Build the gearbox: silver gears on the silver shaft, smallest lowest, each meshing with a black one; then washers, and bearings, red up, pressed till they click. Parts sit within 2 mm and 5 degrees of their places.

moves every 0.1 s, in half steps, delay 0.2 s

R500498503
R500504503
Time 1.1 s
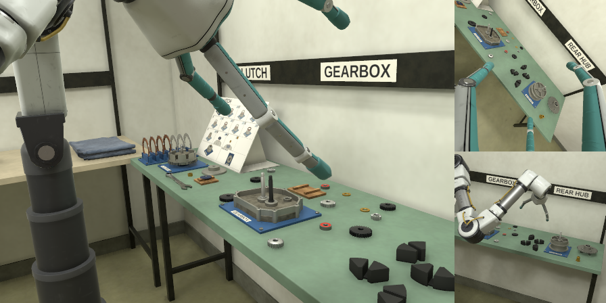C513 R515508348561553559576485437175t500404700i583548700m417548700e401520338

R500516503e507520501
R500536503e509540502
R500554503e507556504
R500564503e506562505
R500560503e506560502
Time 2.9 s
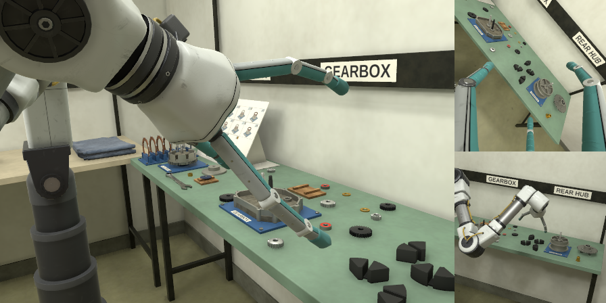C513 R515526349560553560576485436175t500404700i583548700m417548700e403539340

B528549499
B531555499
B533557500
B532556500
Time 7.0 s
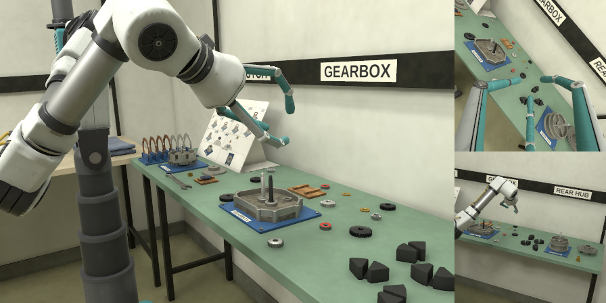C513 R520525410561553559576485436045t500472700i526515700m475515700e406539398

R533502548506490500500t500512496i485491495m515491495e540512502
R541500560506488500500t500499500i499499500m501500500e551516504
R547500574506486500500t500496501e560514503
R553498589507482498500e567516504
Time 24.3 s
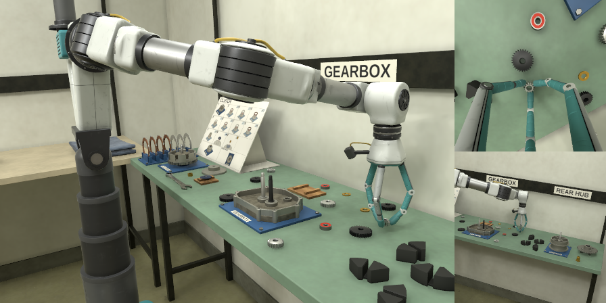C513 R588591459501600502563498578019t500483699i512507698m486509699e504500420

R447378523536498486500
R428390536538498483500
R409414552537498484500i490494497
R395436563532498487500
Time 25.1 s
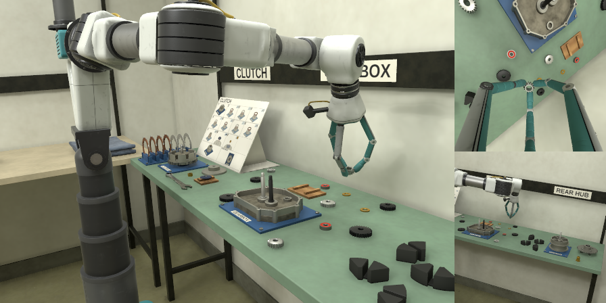C513 R568565473515594532559466574019t500483699i511507699m485508699e484487396

R381498583490496505500
R382496584481498510500e529512522
R384496588470498514500e559522547
R387496591463498516500
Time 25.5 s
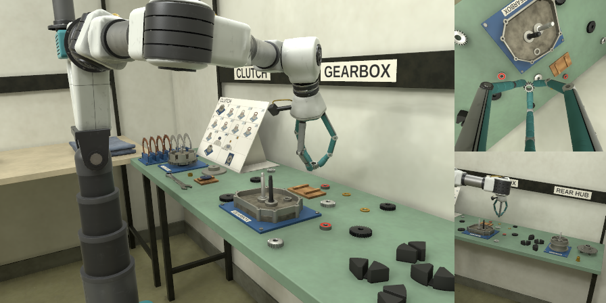C513 R549564486514594530557468575019t500483699i511507699m485508699e480486393

R388500589460496516500t499512496i491495496
R394506583463498516500
R413520566471498512500
R439530545479498509500
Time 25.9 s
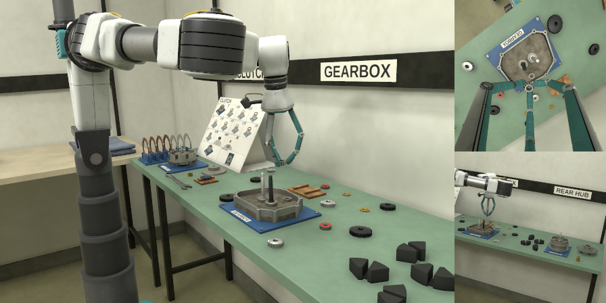C513 R530565499505599511558488580019t500483699i511507699m485508699e492490403

R464528524
Rt499512496i492495497
hold
hold
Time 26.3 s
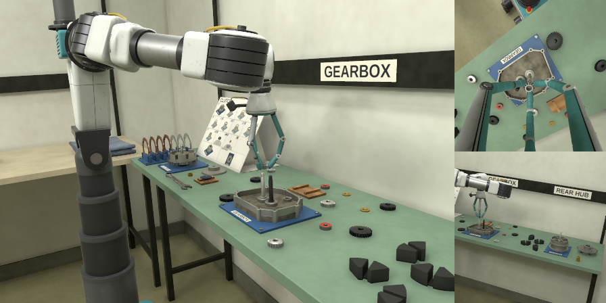C513 R520569506500600500558500581019t500483699i511507699m485508699e502496416

hold
hold
R497498500
R498500499
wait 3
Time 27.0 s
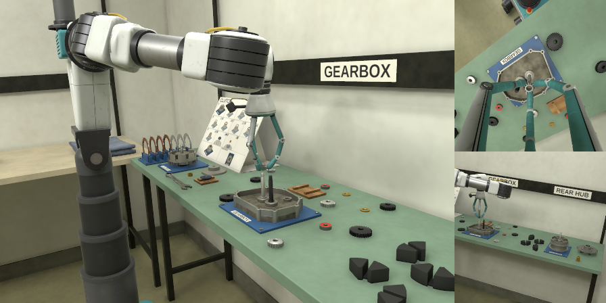C513 R520570506500600500558500581019t500483699i512507699m485508699e502497416

hold
R495500503500494500500t499512496i493495497m515487493
R493502505500490500500
R492506504500488500500
R495510503
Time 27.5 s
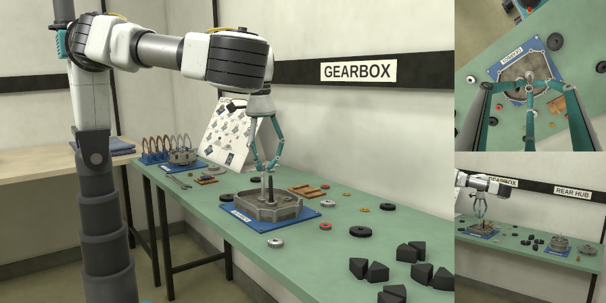C513 R520570506500600500557500582019t500483699i512507699m485508699e502497416

R496520502
R497534500
R497548500
R497558500
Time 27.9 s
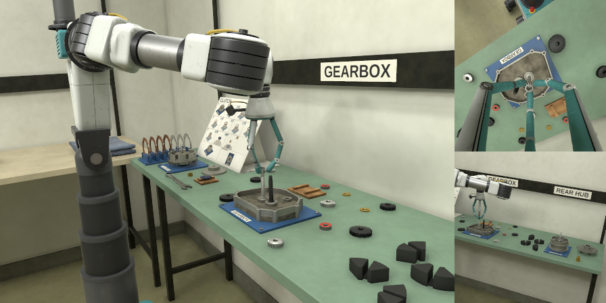C513 R520572506500600500553500585019t500483699i512507699m485508699e502498416

R496566502
R496566502
R496558502t499512497i493496498m515486493
R496544502
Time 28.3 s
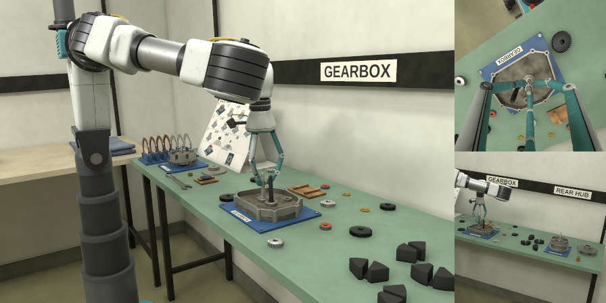C513 R520582506499600500553500585019t500483698i512507699m485508699e501501417

R496526502
R496512502
hold
hold
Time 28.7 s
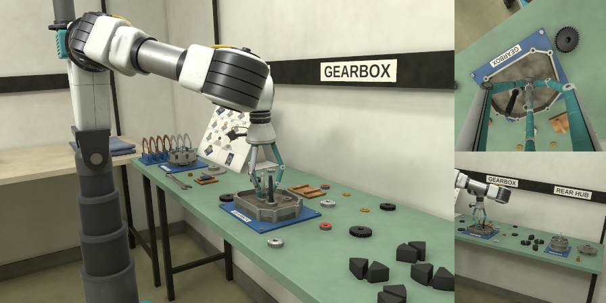C513 R520589506500600500553500585019t500483699i512507699m485508699e501505417

Rt499509497i495497498m511489495
Rt500503499i498499499m504496498
Rt500499500i501500500m499500500
Rt500499500i501501500m499501500
Rt500498500i502501500m499501500
Rt500498500i503501500m499501500
Rt500494500i507504500m496502500
Ri508504500m495503500
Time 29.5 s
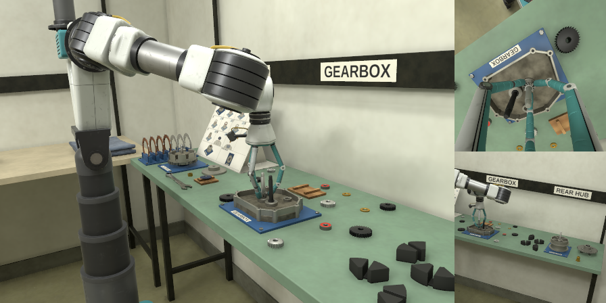C513 R519590506500600500553500585024t500480699i513508699m482510699e501505417

Rm497502500
hold
hold
Ri501500501
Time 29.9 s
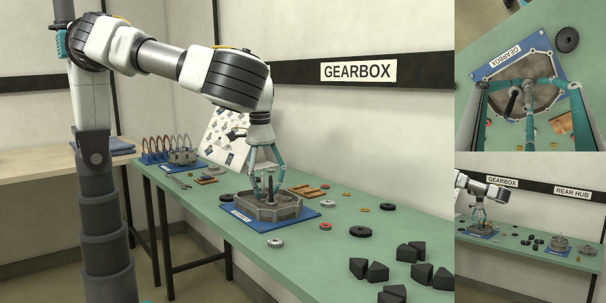C513 R519590506500600500553500585037t500475699i521512699m478512699e501505417

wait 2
R499466502
R497430500
R495388503e505454491
R487372510t500497501i502502500m497502500e510452498
R459388536498500499500t500491501i507505500m492505500e523464519
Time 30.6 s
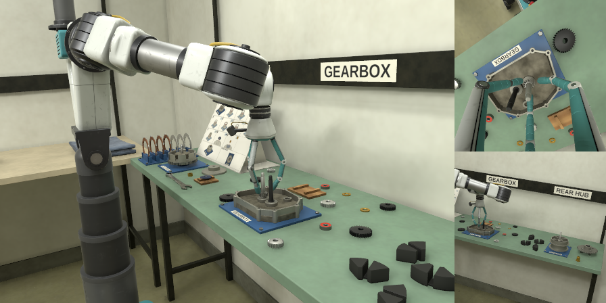C513 R520584506500600500553500585038t500475699i522512700m478512699e501504417

R429420566t500486500i512507500m488507500
R404460589t500487500i512507500m489507500
R393494599
R400536591
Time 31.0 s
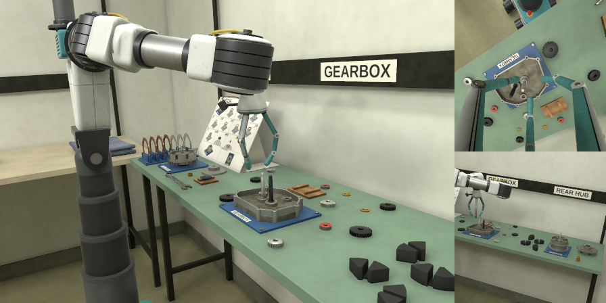C513 R513567512501600500553500585059t500463700i531518700m469518700e504498420

R413572578
R439594553
R463596532
R483570514
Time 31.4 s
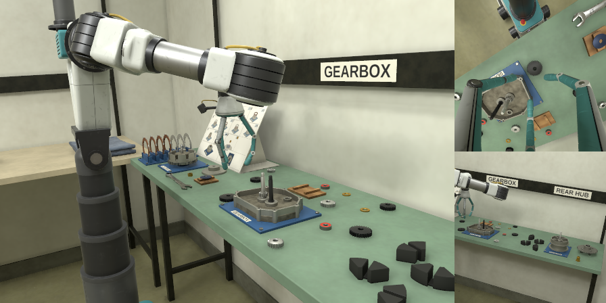C513 R497575527500600499553501585070t500459700i536521700m464521699e512508438

hold
R496512502
hold
hold
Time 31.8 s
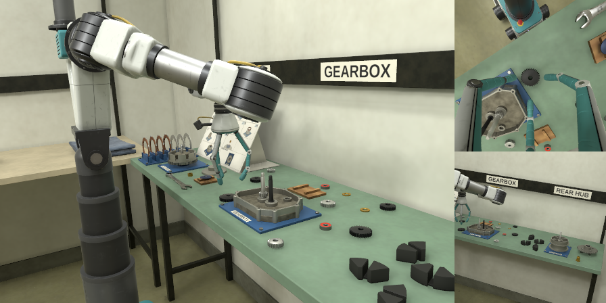C513 R495584529500600499553500585070t500459700i536521700m464521699e510513440

hold
R499518502
R499540502e493510489
R497560500
R497568500501500498500
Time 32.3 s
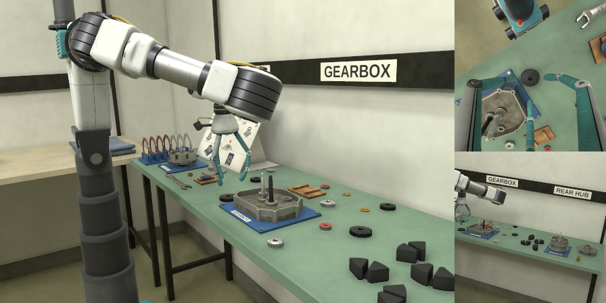C513 R495585529500600500553500585070t500459700i536521700m464521699e510514440

R496562502
R496550502
R497530500
hold
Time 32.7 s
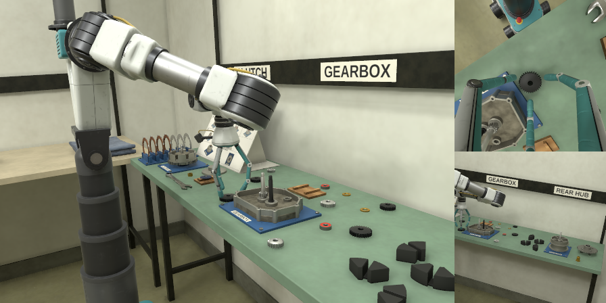C513 R495595529500600500553500585070t500459700i536521700m464521699e508518439

hold
Rt500503500i497498500m502498500
Rt500505500i495497500m504497500
Rt500505500
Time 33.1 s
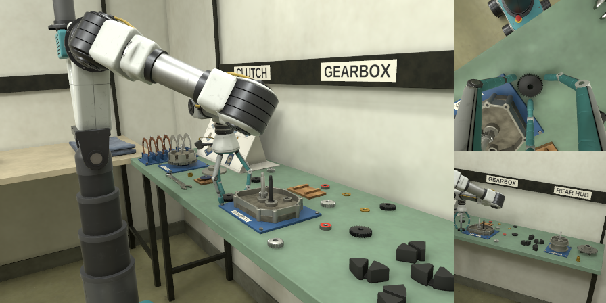C513 R495599529501600500553500585070t500459700i536521700m464521699e507519439

Rt500506500i495497500m505498500
Rt500506500i495497500m505498500
Rt500506500i495497500m505498500
Rt500501500i498499500m501499500
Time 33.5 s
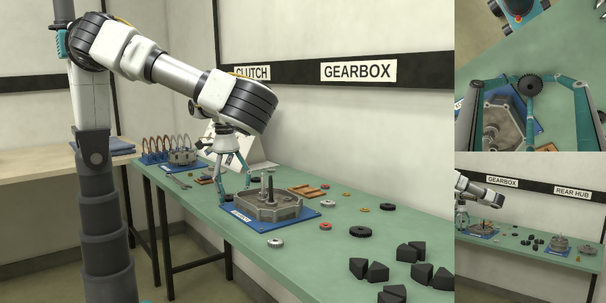C513 R495599529501600500553499585060t500464700i531518700m468518700e507519439

Rt500508498i489494497m510494498
Rt500515496i480488494m519489495
Rt500521494i473484491m526486492
hold
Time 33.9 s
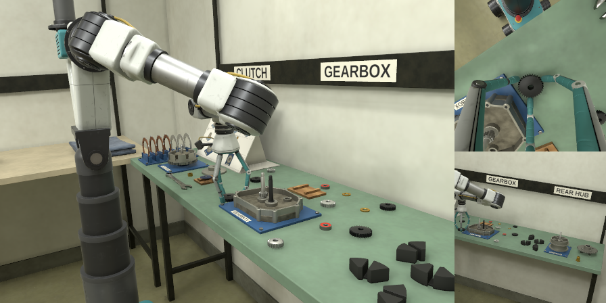C513 R495599529501600500553499585055t500467700i530517700m470517700e507519439

Ri475484492
Ri475483492m525489493
hold
hold
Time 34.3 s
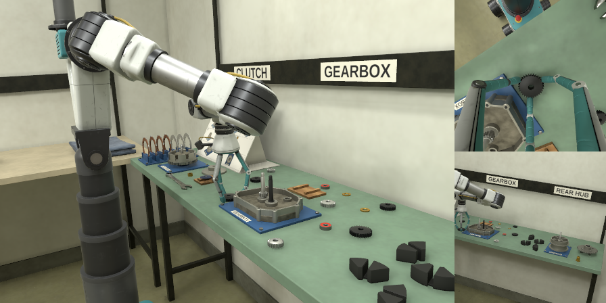C513 R495599529501600500553499585052t500469699i529518700m472515699e507519439

R496482502
R497464500
R499434502500506500500
R501410498500514500500
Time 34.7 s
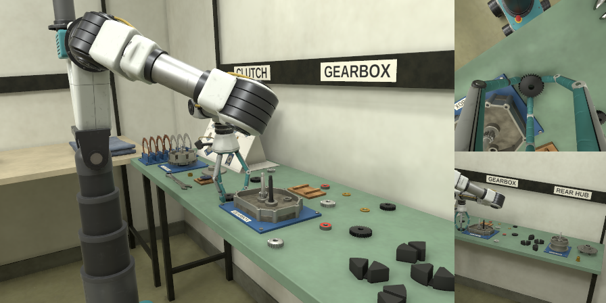C513 R495599529501600500553500585052t500469699i529518700m472516699e507519439

R505390494500526500500t500517496i475482492m525489493
R510380485500536500500e514440478
R519386474500544500500
R530398465500548500500
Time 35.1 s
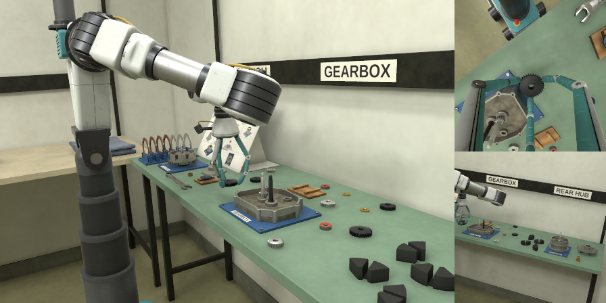C513 R495585529501600501561499580052t500469699i530517700m473516699e509515439

R539416454499548502500i473484491m523489492
R546432445499548502500
R553452437499548502500
R560468432500548500500
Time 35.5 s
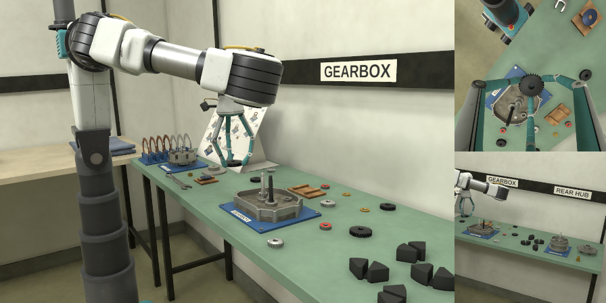C513 R501569523500600501579499561052t500469699i531517700m474517699e510505433

R563482428500548500500
R567492423500548500500
R572500417498548499500
R574508416498546499500
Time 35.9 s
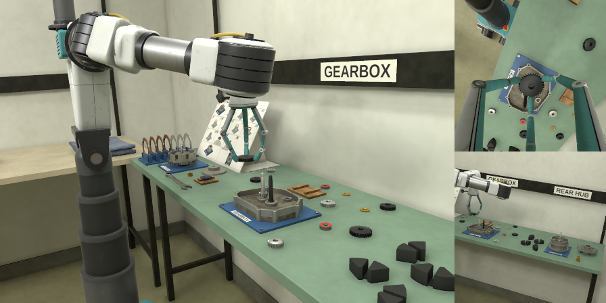C513 R512564510500600501594500534052t500469699i531517700m474517699e504498419

R562520429498536499500
R544532448500526497500i472485491m523489493
R523528472
hold
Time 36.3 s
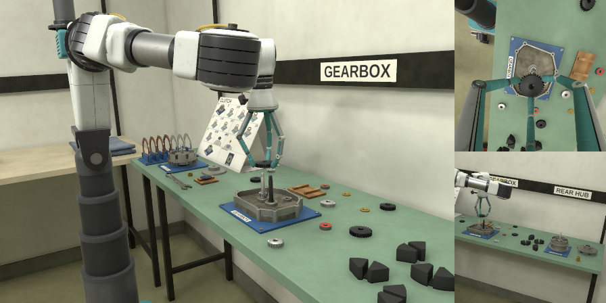C513 R523567497500600500599500513052t500469699i531517700m474517699e497496410

R500502497500502500500
hold
hold
hold
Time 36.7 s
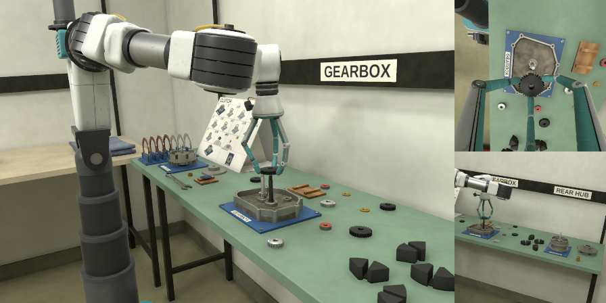C513 R524570496500600500599500510052t500470699i531517700m474517699e496496409

R497502500500502500500
R498510499500506500500
R498526499
R497542500
R496558502e497512500
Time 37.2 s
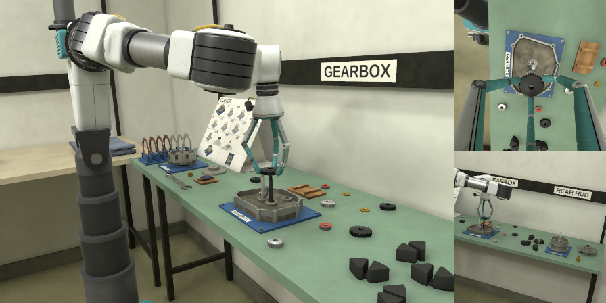C513 R524570496500600500600500509052t500470699i531517700m474517699e496496409

R497568500t501516496i471485491m523490493
R499564502
R497556500
R499536502500504500500
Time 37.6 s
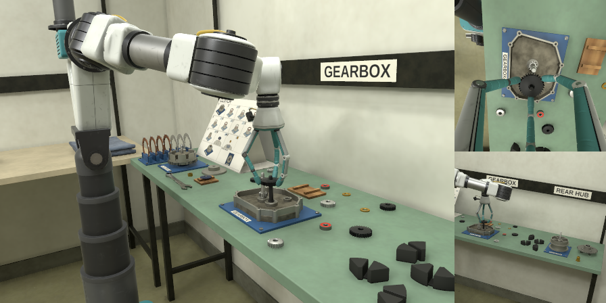C513 R524579496500600500600500507052t500469699i531517700m474517699e496498409

R499520502500508500500
R497508500500512500500
R497502500501514498500
R497500500500514497500t501516497i470486491m522490494
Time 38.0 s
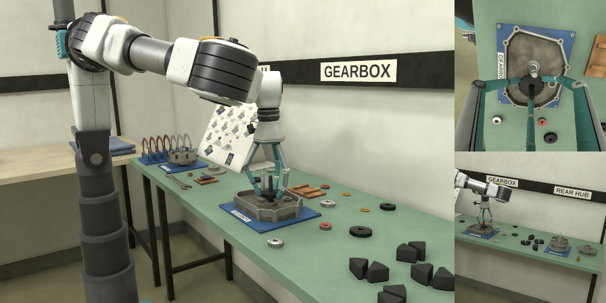C513 R524587496500600500600500506052t500469699i531517700m474517699e496501410

R497500500498512499500t501516497
R499502502500506500500t501516497
R499506502500498500500t501516496
R497508500500492500500
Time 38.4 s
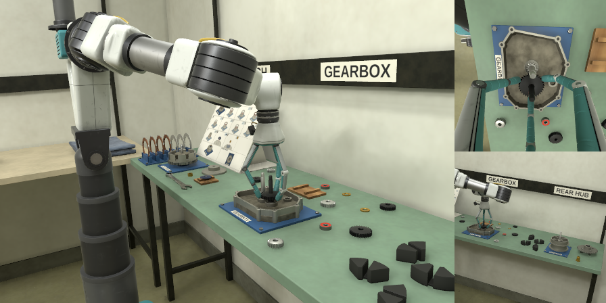C513 R524587496500600500600500498052t500469699i531517700m474517699e496502409

R497508500
R497506500500494500500
hold
hold
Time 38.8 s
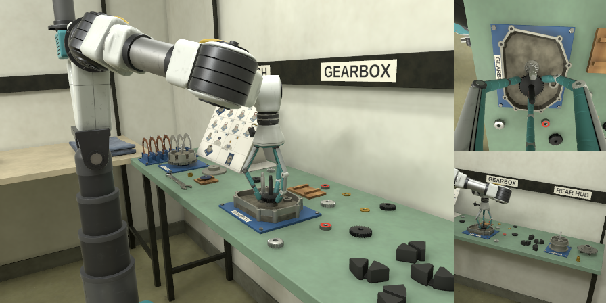C513 R524589496500600500600500500052t500469699i530518700m473516699e496502410

hold
Rt501512498i478489494m517493496
Rt500504499i492496498m506498499
Rt500499500i501500500m499500500
Rt500499500i501501500m499501500
Rt500498500i501501500m499501500
R499498502t500498500i501501500m498501500
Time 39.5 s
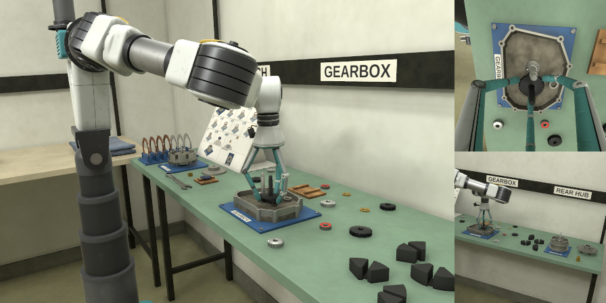C513 R524590496500600500600500501056t500467699i533519700m471517699e496502410

R499498502t500494500i504502500m495503500
Rt500492500i506503500m493503500
Ri504502499m494503500
Ri501500499
hold
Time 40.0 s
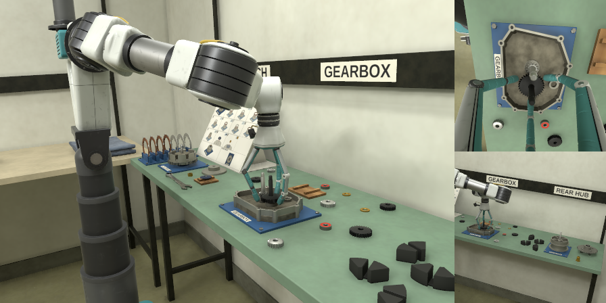C513 R524590496500600500600500501066t500462699i536521700m467520699e496502410

Ri499499500
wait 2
R497466500
R497430500
R497390503500498500500
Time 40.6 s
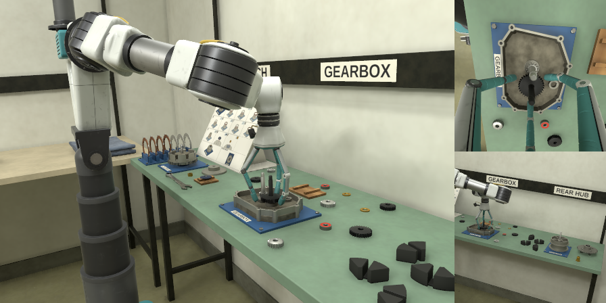C513 R524590496500600500600500501071t500459699i537521699m464521699e496502410

R497374513501494498500t500502500i498499500m502498500
R501388545504480498500t500508500i493496500m507496500
R505416580508468496500t500511500i490494500m510494500e538488542
R508452606512458495500t500511500i490494500m510494500
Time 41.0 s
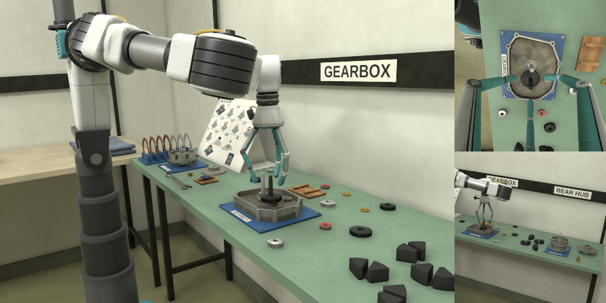C513 R524574496501600501600499503069t500459699i536520699m465520699e496498409

R510476613514454493500t500502500i497498500m503498500
R506492607515452492500t500508498i489494497m511494497
R506496599515452489500t500502500i497499500m502499500
R505498593515452489500t500507499i492496498m508495498
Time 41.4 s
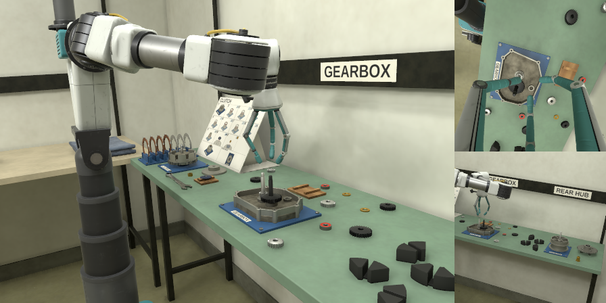C513 R526566513502600508597496525047t500470699i526515699m474515699e503498417

R505498590515452489500t500498502i503502502m497502502
R506498586513452488500t500499501
R506498583513452485500
R506498583513452485500
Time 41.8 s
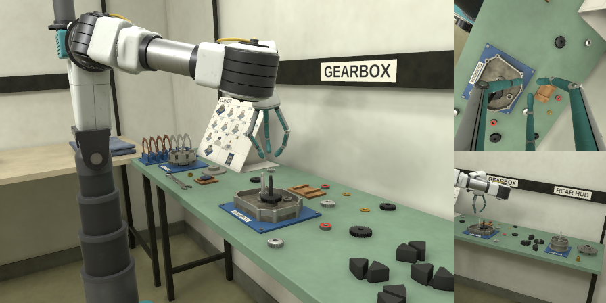C513 R528565529505599516586488550036t500474699i521512698m480512699e508501426

R504498582513452485500
R504500582511452483500e515508538
R504500582511452481500
R505500580511454481500
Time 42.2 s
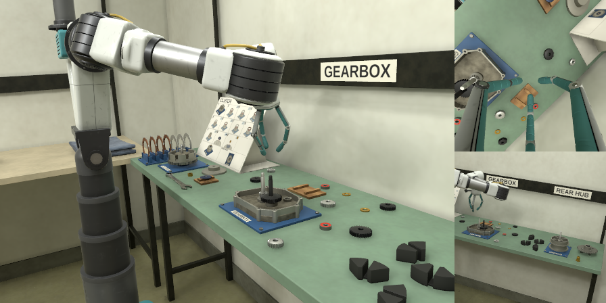C513 R529565543507597525568477570041t500473700i523514700m477514700e511504434

R504502582511454481500
R506506583510454479500
R504508585508454478500
R506512586507454477500
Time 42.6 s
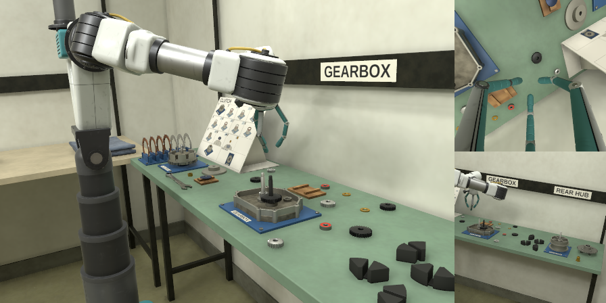C513 R531566556509594533545467583041t500473700i523514700m477514700e513506441

R506514589507454477500
R507522595504454477500
R507530597504454477500
R507546600501454477500
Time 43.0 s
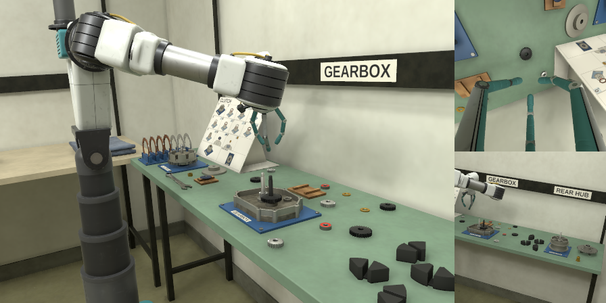C513 R532568571511592539517460590041t500473700i523514700m477514700e515508451

R505564596498456477500e504518582
R505578578495460481500e499522570
R503582552496468483500
R501560527498480490500
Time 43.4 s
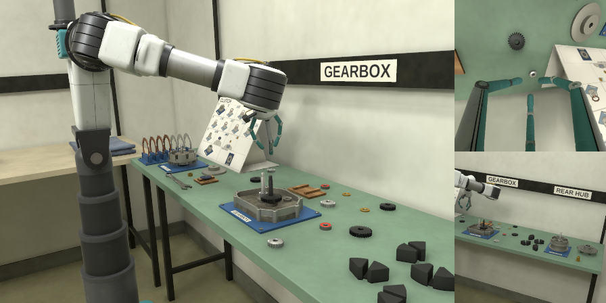C513 R534576587512590541489460591041t500473700i523514700m477514700e516512464

R497534510500490494500
hold
hold
hold
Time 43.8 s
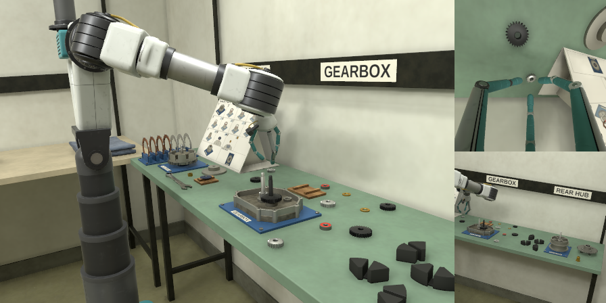C513 R535586592512590542476462589041t500473700i523514700m477514700e516515471

R503508515486500504500
R510516529471500510500
R512522542459500515500
R509526542453500515500
R506530536452500517500
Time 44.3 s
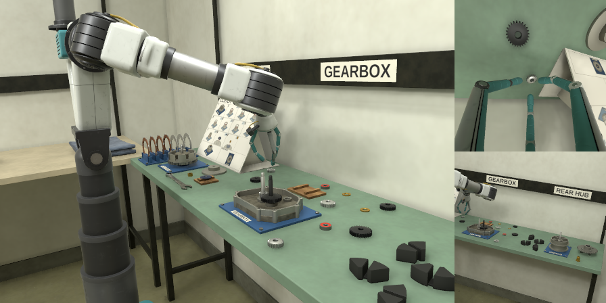C513 R535587593511592537476467591041t500473700i523514700m477514700e516514476

R503534531453500515500
R500540521467500511500
R498542512
R499532502
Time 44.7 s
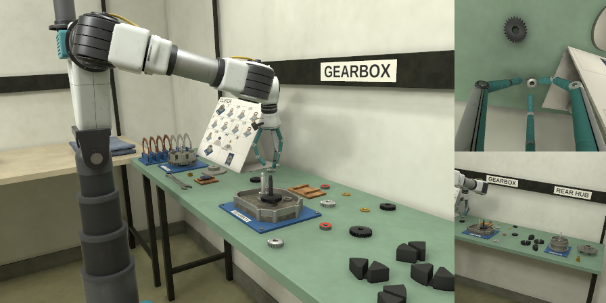C513 R537593597501599511478489597041t500473700i523514700m477514700e513509501

R498516499498500499500
hold
Rt500503500i498498500m502498500
R497498500t500505500i496497500m504497500
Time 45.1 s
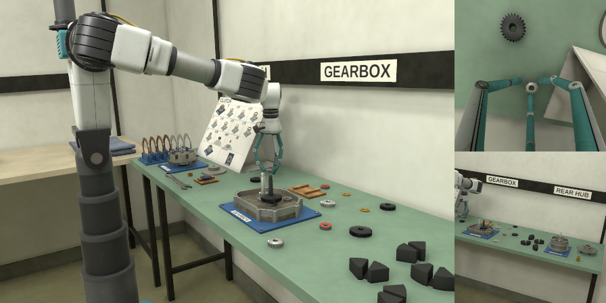C513 R536599598498600503478496598041t500473700i523514700m477514700e510511509

Rt500505500m504497500
Rt500505500i496498500m504497500
Rt500505500i495498500m505497500
Rt500505500i495498500m501500500
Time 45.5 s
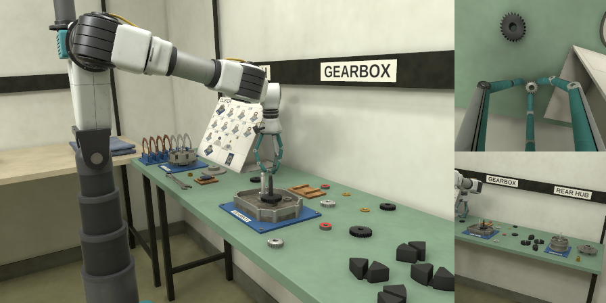C513 R536599598499600503478497598032t500478700i520511700m480511700e509511509

Rt500503499i496498499m505498499
Rt500507497i490494496m511494496
Rt500511496i485490494m518490494
Rt500512496i484490494m517490494
